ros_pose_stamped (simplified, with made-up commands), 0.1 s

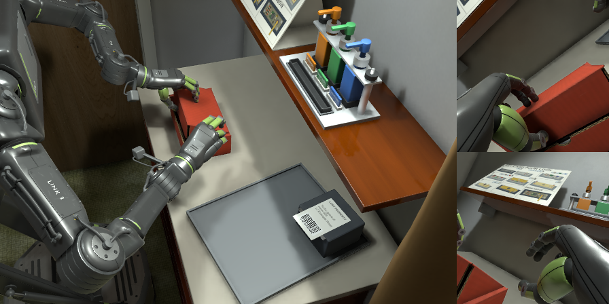R 485 -104 953, 57 62 -54, 55 19 81, 38, tips 15 20 124, 24 73 125, 6 73 125, -10 41 66, -21 39 60. L 453 82 911, 40 -1 -92, -92 1 -40, 47, tips 15 -17 124, 24 -78 125, 6 -79 125, -10 -42 59, -22 -41 54. Base. Camera 262 -930 1781, 21 66 -72, 96 -29 1
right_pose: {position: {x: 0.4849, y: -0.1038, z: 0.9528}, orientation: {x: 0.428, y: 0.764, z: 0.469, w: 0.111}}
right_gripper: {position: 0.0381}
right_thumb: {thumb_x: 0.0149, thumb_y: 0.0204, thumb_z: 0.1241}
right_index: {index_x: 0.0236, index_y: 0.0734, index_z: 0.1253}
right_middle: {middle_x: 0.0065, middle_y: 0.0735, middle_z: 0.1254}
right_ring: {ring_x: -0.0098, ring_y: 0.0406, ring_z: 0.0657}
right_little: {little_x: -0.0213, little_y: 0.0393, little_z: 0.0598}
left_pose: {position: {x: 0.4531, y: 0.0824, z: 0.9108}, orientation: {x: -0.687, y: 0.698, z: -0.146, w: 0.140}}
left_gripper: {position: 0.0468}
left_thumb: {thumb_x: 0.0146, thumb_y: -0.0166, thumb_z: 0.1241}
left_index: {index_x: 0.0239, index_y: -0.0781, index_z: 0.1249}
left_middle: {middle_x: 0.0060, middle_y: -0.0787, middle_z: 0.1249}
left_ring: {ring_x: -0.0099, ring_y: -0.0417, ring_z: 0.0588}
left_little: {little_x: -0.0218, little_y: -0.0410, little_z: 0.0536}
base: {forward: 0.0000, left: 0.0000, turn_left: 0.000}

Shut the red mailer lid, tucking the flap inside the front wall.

right_pose: {position: {x: 0.4852, y: -0.1030, z: 0.9527}, orientation: {x: 0.428, y: 0.765, z: 0.469, w: 0.111}}
right_thumb: {thumb_x: 0.0148, thumb_y: 0.0206, thumb_z: 0.1240}
right_index: {index_x: 0.0236, index_y: 0.0739, index_z: 0.1253}
right_middle: {middle_x: 0.0064, middle_y: 0.0735, middle_z: 0.1254}
right_little: {little_x: -0.0207, little_y: 0.0394, little_z: 0.0591}
left_pose: {position: {x: 0.4530, y: 0.0822, z: 0.9082}, orientation: {x: -0.687, y: 0.699, z: -0.144, w: 0.137}}
left_gripper: {position: 0.0321}
left_thumb: {thumb_x: 0.0157, thumb_y: -0.0225, thumb_z: 0.1234}
left_index: {index_x: 0.0237, index_y: -0.0749, index_z: 0.1246}
left_middle: {middle_x: 0.0060, middle_y: -0.0745, middle_z: 0.1245}
left_ring: {ring_x: -0.0099, ring_y: -0.0427, ring_z: 0.0578}
left_little: {little_x: -0.0214, little_y: -0.0411, little_z: 0.0522}
base: {forward: -0.0001, left: 0.0001, turn_left: 0.000}
